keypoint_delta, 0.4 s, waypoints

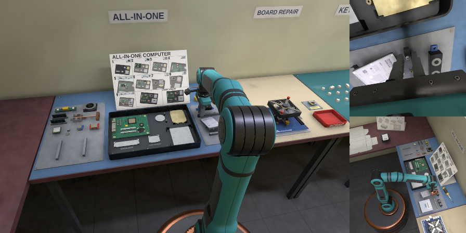R 166 758 919, 0 100 0, -21 0 98, 19. Camera 786, 2 65 76, 100 -3 0

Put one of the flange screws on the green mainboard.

R500500500498500510502500490
